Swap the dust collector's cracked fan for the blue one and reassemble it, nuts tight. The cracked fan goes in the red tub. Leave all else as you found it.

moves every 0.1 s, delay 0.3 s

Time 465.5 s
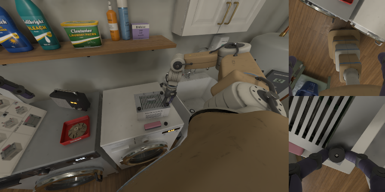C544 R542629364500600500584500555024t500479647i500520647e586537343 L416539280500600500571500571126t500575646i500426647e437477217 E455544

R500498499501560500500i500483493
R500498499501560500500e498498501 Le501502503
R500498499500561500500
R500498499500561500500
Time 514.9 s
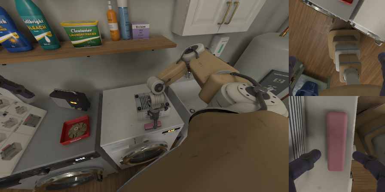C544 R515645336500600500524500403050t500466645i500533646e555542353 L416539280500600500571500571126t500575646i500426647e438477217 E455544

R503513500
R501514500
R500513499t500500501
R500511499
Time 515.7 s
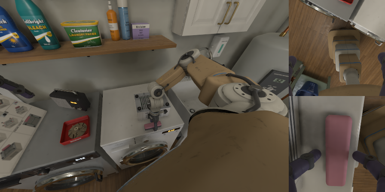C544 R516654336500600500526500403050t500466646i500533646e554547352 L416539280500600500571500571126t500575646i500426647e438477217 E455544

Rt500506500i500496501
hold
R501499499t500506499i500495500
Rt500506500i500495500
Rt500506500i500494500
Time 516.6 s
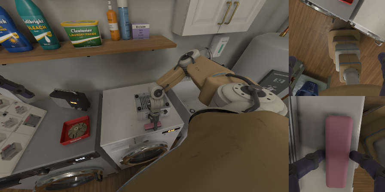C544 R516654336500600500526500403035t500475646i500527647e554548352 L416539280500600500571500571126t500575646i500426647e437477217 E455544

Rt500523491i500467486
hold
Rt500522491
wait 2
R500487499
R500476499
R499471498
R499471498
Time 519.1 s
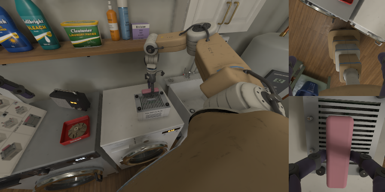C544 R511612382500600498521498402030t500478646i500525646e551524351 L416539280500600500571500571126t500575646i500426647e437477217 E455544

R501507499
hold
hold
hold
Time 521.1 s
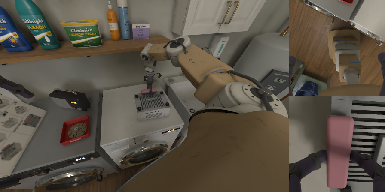C544 R510625396500600500520500402029t500478646i500525646e538535352 L416539280500600500571500571126t500575646i500426647e438477217 E455544

R502497497
hold
R501498497
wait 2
R501502497
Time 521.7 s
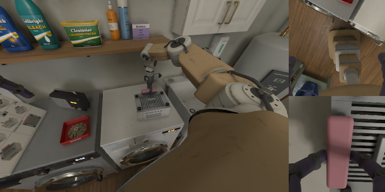C544 R511625395500600500520500402029t500478646i500525646e539535352 L416539280500600500571500571126t500575646i500426647e438477217 E455544

R501506497
R501505497
hold
hold
Rt500511496i500483495
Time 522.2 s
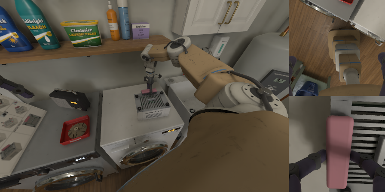C544 R511626395500600500520500402029t500478646i500525646e538536352 L416539280500600500571500571126t500575646i500426647e438477217 E455544

Rt500501500i500499500
Rt500498500i500502500
Rt500496500i500504500
Rt500489500i500509500
Rt500488500i500509500
Rt500493500i500504500
hold
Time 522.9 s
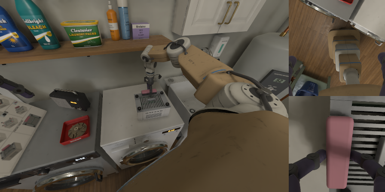C544 R511627395500600500520500402035t500476646i500527646e538537352 L416539280500600500571500571126t500575646i500426647e438477217 E455544

hold
hold
R500494498
R500487497
R500480497
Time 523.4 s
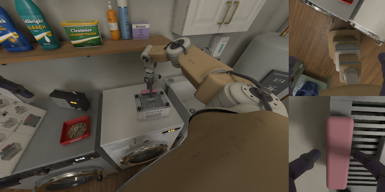C544 R511627395500600500520500402051t500466646i500534646e538537352 L416539280500600500571500571126t500575646i500426647e438477217 E455544

R501478497
R507479491
R518481480
R528487470
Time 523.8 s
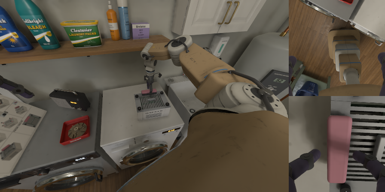C544 R511623395500600500520500402051t500466646i500533646e539534352 L416539280500600500571500571126t500575646i500426647e438477217 E455544

R534494465
R536499464
R535502464
R534504464
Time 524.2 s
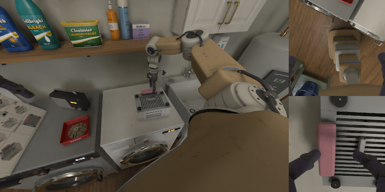C544 R517616389500600501520501402051t500466646i500533646e554529352 L416539280500600500571500571126t500575646i500426647e438477217 E455544

R534506463
R529506469
R523505476
R514503484
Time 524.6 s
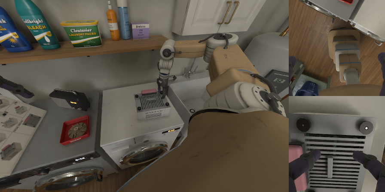C544 R532617374500600501520501402051t500466646i500533646e576532347 L416539280500600500571500571126t500575646i500426647e437477217 E455544

R506501492
hold
hold
hold
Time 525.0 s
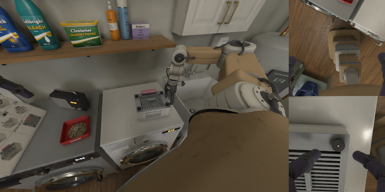C544 R542620364499600501520501402051t500466646i500533646e587536342 L416539280500600500571500571126t500575646i500426647e437477217 E455544

hold
hold
R500498499
hold
hold
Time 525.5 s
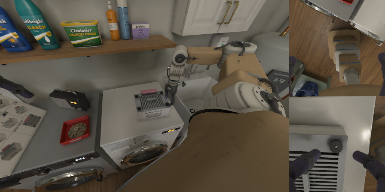C544 R542620364500600500520500402051t500466646i500533646e587536342 L416539280500600500571500571126t500575646i500426647e437477217 E455544

hold
R499508499t500505500i500495500
R499518499501500500500
R499519499t500505500i500495500e496501503
R500515499e497500503
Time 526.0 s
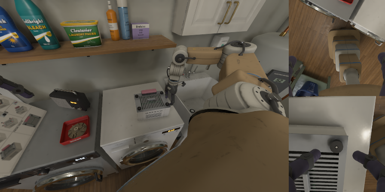C544 R542620364500600500520500402051t500466646i500533646e587536342 L416539280500600500571500571126t500575646i500426647e437477217 E455544

R500508499t500509498i500487497e497500502
Rt500504499i500494499
Rt500512497i500483495
Rt500497501i500505501
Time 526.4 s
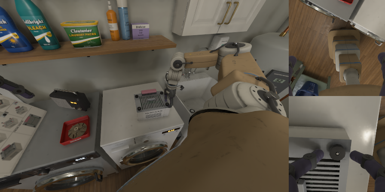C544 R542628364500600500520500402041t500471646i500528647e585537343 L416539280500600500571500571126t500575646i500426647e437477217 E455544

Rt500502502i500504502
R500498498t500502500i500494499
Rt500519493i500472489
R501497498499500500500t500531483i500454473
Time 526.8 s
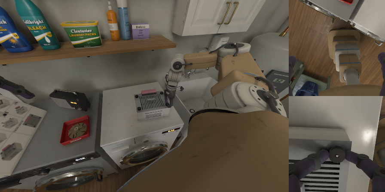C544 R542629364500600500520501402024t500480644i500520645e585537343 L416539280500600500571500571126t500575646i500426647e437477217 E455544

Rt500506499i500493498
Rt500518493i500477490
R500497498t500529485i500461476
Rt500533481i500455470
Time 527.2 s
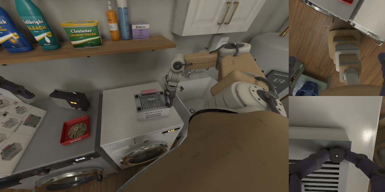C544 R542629364500600500520500402020t500481645i500518645e586537343 L416539280500600500571500571126t500575646i500426647e437477217 E455544

Rt500534480i500454469
hold
Rt500533481
hold
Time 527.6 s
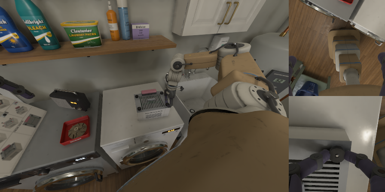C544 R542629364500600500520500402019t500482645i500518645e586537343 L416539280500600500571500571126t500575646i500426647e437477217 E455544

hold
R500497498500520500500
R500497498500537500500
R500497498500528500500
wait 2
